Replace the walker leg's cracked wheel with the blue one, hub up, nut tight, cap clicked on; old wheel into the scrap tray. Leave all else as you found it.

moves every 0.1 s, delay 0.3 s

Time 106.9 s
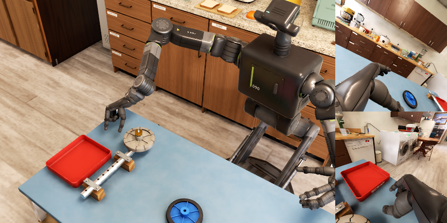C541 R445741505486586451402496519038t515510625i515582628m506544574r490539564l479539558e494683598 L602704405408536515520510597096t515512623i521394624m504394625r487393622l472396602e673759454

R518464484515487500500
R523471481515488500500
R528480477514488500500i500499500
R531490475514489500500
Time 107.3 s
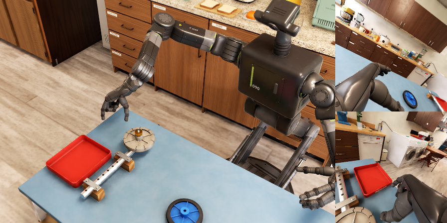C541 R450725501495594468400495500052t515501624i515592626m506544574r490540566l478539559e495675595 L602704405408536515520510597096t515512623i521394624m504394625r487393622l472396602e673759455

R530498475513489500500e507486467
R527504478512490499500
R521506485509492499500
R514504490506495500500
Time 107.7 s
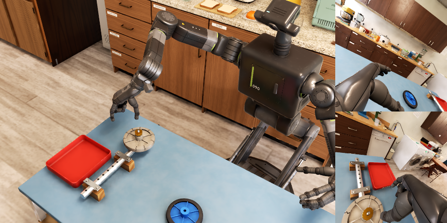C541 R462719492499599488402497482051t515502624i515591626m506544574r490540566l478539559e497667583 L602704405408536515520510597096t515512623i521394624m504394625r487393622l472396602e673759455

R507502496
hold
hold
hold
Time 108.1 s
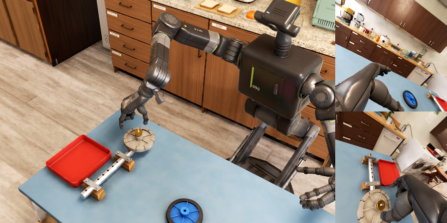C541 R470721486500600500404500472051t515502624i515591626m506544574r490540566l478539559e499665573 L602704405408536515520510597096t515512623i521394624m504394625r487393622l472396602e673759454

R500499501500499500500
hold
hold
R500503502
R500508502
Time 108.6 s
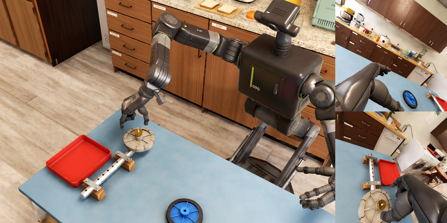C541 R470721486500600500404500471051t515502624i515591626m506544574r490540566l478539559e500665572 L602704405408536515520510597096t515512623i521394624m504394625r487393622l472396602e673759454

R500516502500501499500
R500521502
R500520502
R500513501499500500500
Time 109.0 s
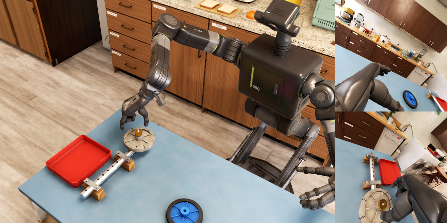C541 R470724486500600500404500471051t515502624i515591626m506544574r490540566l478539559e499665572 L602704405408536515520510597096t515512623i521394624m504394625r487393622l472396602e673759454

R500506501
hold
hold
hold
